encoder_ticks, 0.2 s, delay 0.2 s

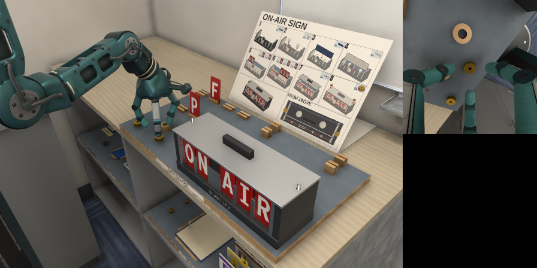R joints -36 -9 107 -11 -63 -161, 337 162 72, -5 -2 -100, -95 -32 5, 57, tips 0 -37 153, 32 18 153, -32 18 153. Torso joints 830. Base. Camera 215 -598 555, 25 78 -57, 94 -34 -6
1644,1948,3271,1920,1326,211,57,0,-37,153,32,18,153,-32,18,153,830,0,0,2048

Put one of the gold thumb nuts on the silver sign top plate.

1651,1957,3260,1925,1328,203,57,0,-36,153,32,19,152,-31,19,153,830,-5,0,2048
